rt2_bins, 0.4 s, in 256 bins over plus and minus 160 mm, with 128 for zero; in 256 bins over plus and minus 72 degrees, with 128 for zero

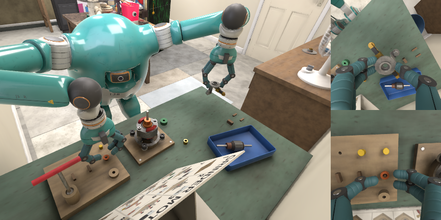R 485 -203 43, 0 5 -100, -11 99 5, 26, tips 0 -22 130, 12 21 130, -12 21 130. L 461 248 158, 0 -1 -100, 57 82 0, 35, tips 0 26 145, 12 -25 146, -12 -27 147. Base. Camera 854 -263 526, -62 45 -65, 54 84 7

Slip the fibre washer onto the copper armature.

0 128 128 121 128 128 128 205 128 130 128 128 126 128 128 126 128 128 128 128 128 128 128 214 128 128 128 128 128 128 128 128 128 128 128 128
